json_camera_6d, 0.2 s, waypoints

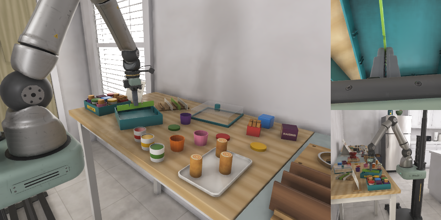R -139 -34 943, 5 94 33, 34 30 -89, 2. Base. Camera 339, -1 -95 -31
{"arm": {"position": [-0.139, -0.034, 0.943], "rotation": [0.940, -0.157, 0.302, 0.336, 0.295, -0.894], "gripper": 0.002}, "base": [0.000, 0.000, 0.000]}

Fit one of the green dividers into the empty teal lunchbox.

{"arm": {"position": [-0.142, -0.030, 0.943], "rotation": [0.941, -0.135, 0.310, 0.337, 0.292, -0.895], "gripper": 0.000}, "base": [0.000, 0.000, 0.000]}
